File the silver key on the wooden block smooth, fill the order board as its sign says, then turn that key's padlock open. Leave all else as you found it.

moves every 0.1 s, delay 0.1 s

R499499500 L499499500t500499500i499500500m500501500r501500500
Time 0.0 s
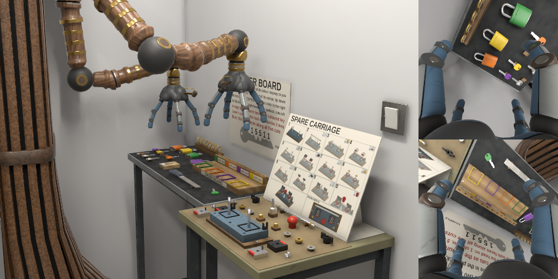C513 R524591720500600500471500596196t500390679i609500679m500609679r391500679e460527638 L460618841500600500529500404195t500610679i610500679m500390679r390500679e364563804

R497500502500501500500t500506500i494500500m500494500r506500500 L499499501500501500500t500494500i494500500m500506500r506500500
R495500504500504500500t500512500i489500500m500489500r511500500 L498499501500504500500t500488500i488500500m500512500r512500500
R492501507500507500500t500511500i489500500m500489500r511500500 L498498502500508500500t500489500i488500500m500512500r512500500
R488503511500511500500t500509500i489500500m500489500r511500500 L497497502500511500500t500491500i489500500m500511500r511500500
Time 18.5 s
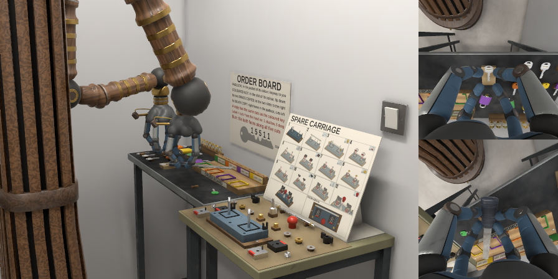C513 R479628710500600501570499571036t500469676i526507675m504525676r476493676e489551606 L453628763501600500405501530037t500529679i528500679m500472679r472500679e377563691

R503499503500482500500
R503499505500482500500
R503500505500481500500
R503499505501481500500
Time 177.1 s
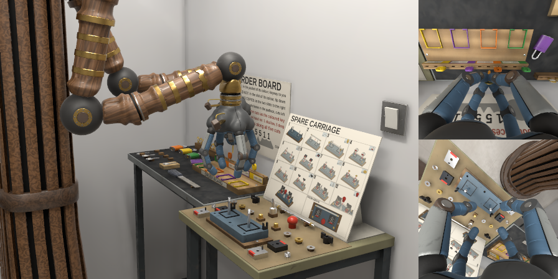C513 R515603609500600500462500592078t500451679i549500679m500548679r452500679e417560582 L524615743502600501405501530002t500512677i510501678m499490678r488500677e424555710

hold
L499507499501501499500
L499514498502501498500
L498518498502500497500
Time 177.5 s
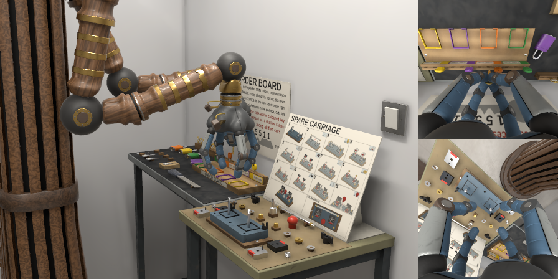C513 R515603609500600500462500592078t500451679i549500679m500548679r452500679e417560582 L524619743503600502405502531002t500512677i510501678m499490678r488500677e423556709

L499516499
L498512499501500499500
L499507499
hold
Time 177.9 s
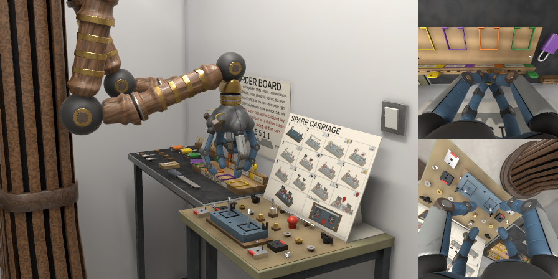C513 R515603609500600500462500592078t500451679i549500679m500548679r452500679e417560582 L524624743505600503405503530002t500512677i510501678m499490678r488500677e421557709

L499499500500500499500
hold
hold
L499502500i479496487m505519488r519503488
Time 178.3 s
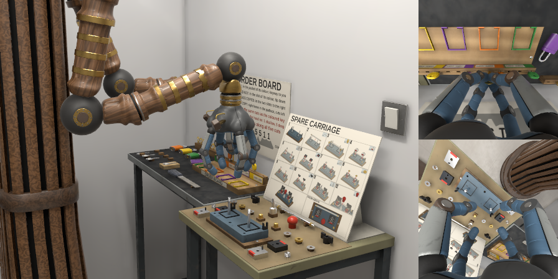C513 R515603609500600500462500592078t500451679i549500679m500548679r452500679e417560582 L524624743505600503405504530002t500512677i510501678m499490678r488500677e420557708

L499506500
L499509500
L499511500
L499509499
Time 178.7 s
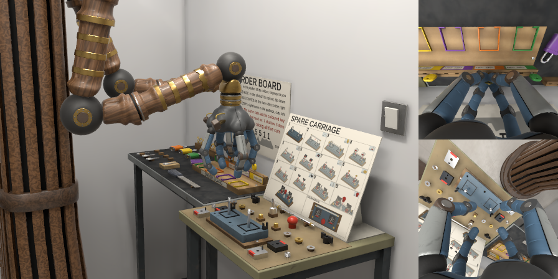C513 R515603609500600500462500592078t500451679i549500679m500548679r452500679e417560582 L524628743505600503405504530002t500512677i510501678m499490678r488500677e421557709

L499506499t500490494i484497490m504514491r514503491
Lt500497498i494499497m501505497r505501497
Lt500501500i501500500m500499500r499500500
L499499500t500501500i501500500m500499500r499500500
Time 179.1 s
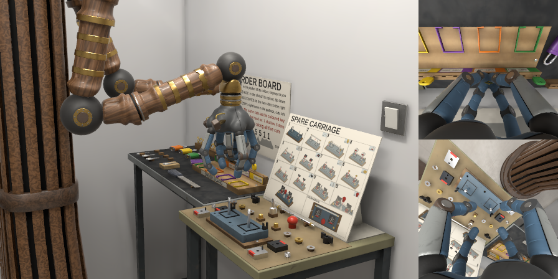C513 R515603609500600500462500592078t500451679i549500679m500548679r452500679e417560582 L524630743505600503405504530004t500513678i511501679m499489678r488500678e421557708

Lt500502500i502500500m501498500r499500500
Lt500502499i502500499m501498499r498500499
Lt500504499i506499499m501494499r496500499
Lt500505500i508499500m501493500r494500500
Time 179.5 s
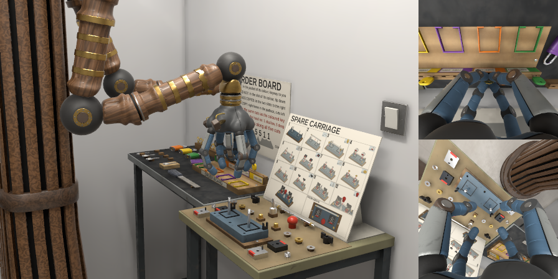C513 R515603609500600500462500592078t500451679i549500679m500548679r452500679e417560582 L524630743505600503405504530010t500516677i514501678m499486678r485500677e421557708

Lt500504501i506499501r496500501
Li503499501m500497501
Lt500500501r499500501
hold
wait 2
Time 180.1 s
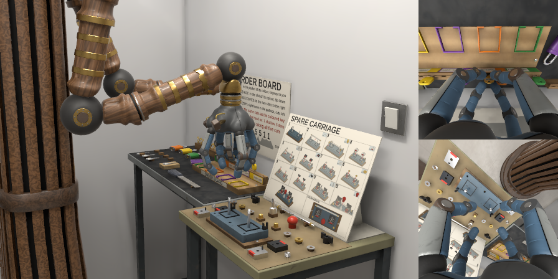C513 R515603609500600500462500592078t500451679i549500679m500548679r452500679e417560582 L524630743505600503405504530020t500520679i520500679m500480678r480500679e421557708

L499495500
L499490501
L497484506
L495480514500500499500t500502500i502500500m500498500r498500500
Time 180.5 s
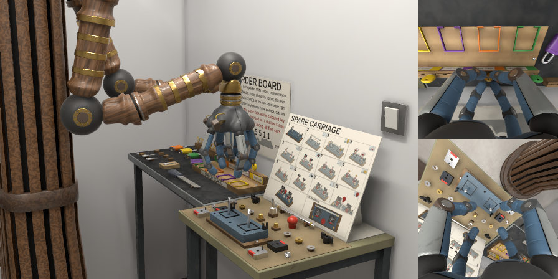C513 R515603609500600500462500592078t500451679i549500679m500548679r452500679e417560582 L524627743505600503405504531020t500519679i520500679m500480678r480500679e420557708

L492480526501500498500
L489483537501500498500t500502500
L488487545501500498500
L487491550502500497500
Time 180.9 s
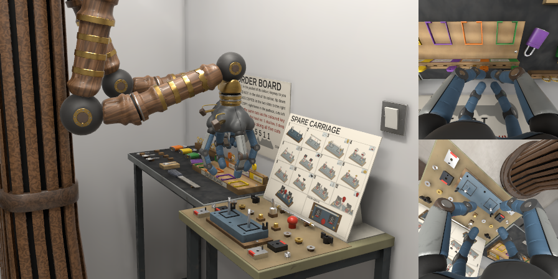C513 R515603609500600500462500592078t500451679i549500679m500548679r452500679e417560582 L520620756508600505405507531023t500521679i522500679m500478678r478500679e419557711

L486495552502499497500
L485498551502499497500
L485503550502500497500
L486508550502500497500
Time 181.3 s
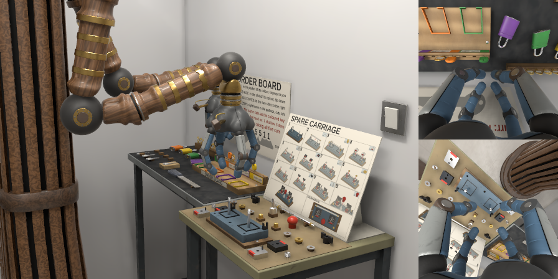C513 R515603609500600500462500592078t500451679i549500679m500548679r452500679e417560582 L514619782513599507405511531024t500522679i522500679m500478678r478500679e419556718

L487513548502500497500
L488517544502500497500
L490520534502500497500
L492522524
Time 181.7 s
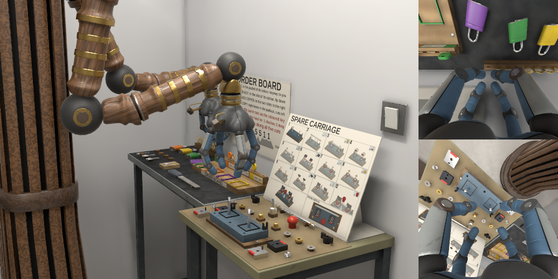C513 R515603609500600500462500592078t500451679i549500679m500548679r452500679e417560582 L509626801517598508406514531024t500522679i522500679m500478678r478500679e420553724

L495521513
L498518505501499499500
L500513499
L500509498
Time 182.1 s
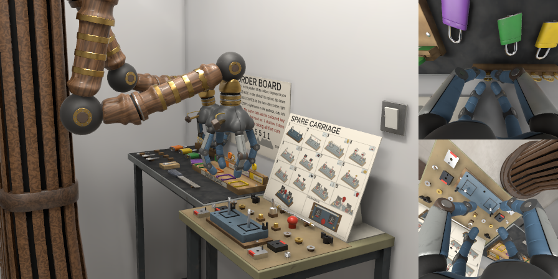C513 R514603609500600500462500592078t500451679i549500679m500548679r452500679e417560582 L508634805518598509406515531024t500522679i522500679m500478678r478500679e421553727

L500504498501500500500
hold
Lm500500501
hold
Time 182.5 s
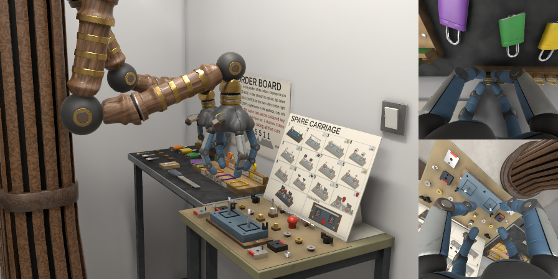C513 R515603609500600500462500592078t500451679i549500679m500548679r452500679e417560582 L508636805518598509406515531024t500522679i522500679m500478679r478500679e421553726

hold
hold
Lm500500499
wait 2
Lt500495500i495500500m500505500r505500500
Lm500504500
Lt500495500i495500500m500504500r505500500
Lt500495500i495500500m500505500r505500500
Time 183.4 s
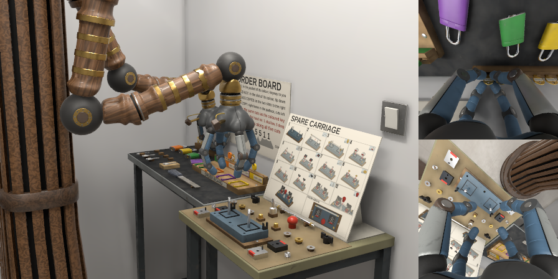C513 R515603609500600500462500592078t500451679i549500679m500548679r452500679e417560582 L508636805518598509406515531016t500517679i518500679m500481679r482500679e421553726

Lt500495500i495500500r505500500
Lt500495500i495500500m500505500r505500500
Li494500500m500505500r506500500
Lt500499499i498500499m500502499r503500499
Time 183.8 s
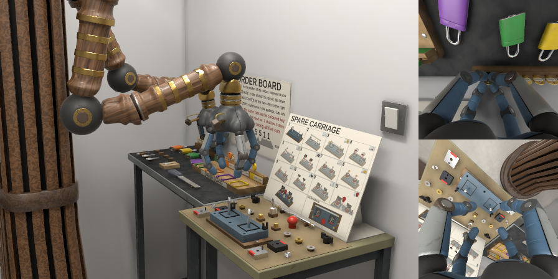C513 R514603609500600500462500592078t500451679i549500679m500548679r452500679e417560582 L508636805518598509406515531007t500513680i513500680m500486680r486499680e421553726

Lt500494496i490500494m500509495r510501494
Lt500488492i483500488m501517489r518501488
Lt500484491i478499486m501521486r522501485
Li480499487
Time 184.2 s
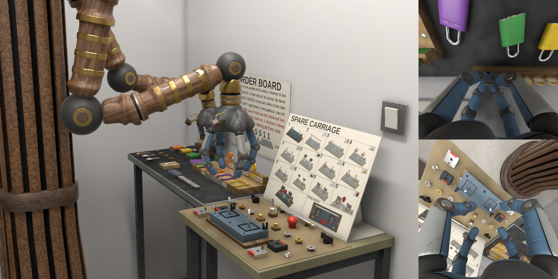C513 R515603609500600500462500592078t500451679i549500679m500548679r452500679e417560582 L508636805518598509406515531004t500511678i511501678m499488678r488499679e421553726

Lt500486492
Lt500487492r520502487
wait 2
L500495498
L500491498
L500486499
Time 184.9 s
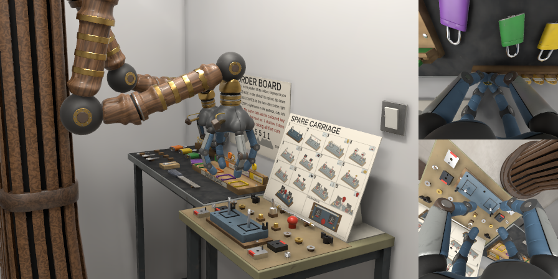C513 R515603609500600500462500592078t500451679i549500679m500548679r452500679e417560582 L508634805518598509406514531003t500511678i511500678m499488678r489499678e421553726

L500481498
L501473495r520503487
L502467492
L502461489
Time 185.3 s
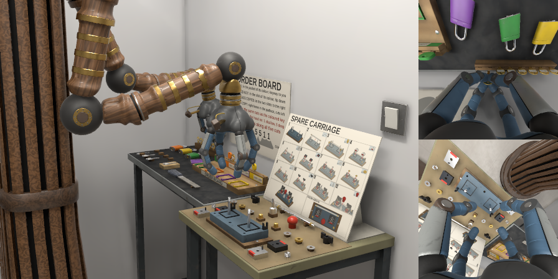C513 R514603609500600500462500592078t500451679i549500679m500548679r452500679e417560582 L509625803519598510406515531002t500511678i511500678m499488678r489499678e420553725

L503458485499500501500
L506461478499500502500
L508467472499500503500
L510478464498500503500
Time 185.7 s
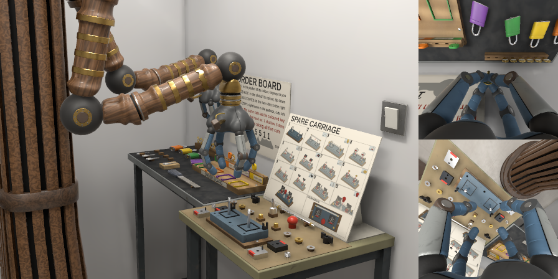C513 R514603609500600500462500592078t500451679i549500679m500548679r452500679e417560582 L511609796517598510406514531002t500511678i511500678m499488678r489499678e420554723

L513488458498500503500m502518488r520504486
L514495453498500503500
L515498451498500503500
L515499450498501503500
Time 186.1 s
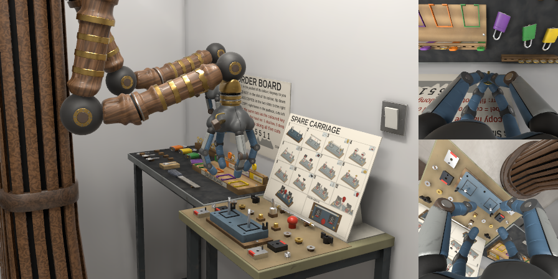C513 R515603609500600500462500592078t500451679i549500679m500548679r452500679e417560582 L517604777513599507405510530002t500511678i511500678m500488677r489499678e421555718

L515499451498501503500
L514500451497500503500
L514500451497500503500m502518489r520505488
L515500450498500503500
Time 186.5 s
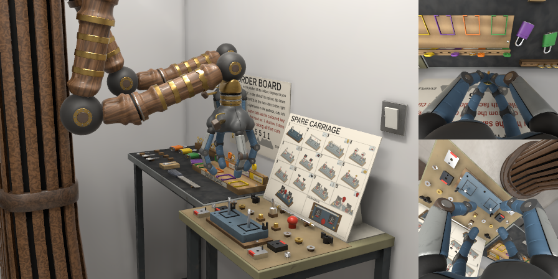C513 R515603609500600500462500592078t500451679i549500679m500548679r452500679e417560582 L524604756509600505405507530002t500511678i511500678m500488677r489499678e423555713

L515500451498500503500
L514505454498500503500
L513511458498500503500
L510517465
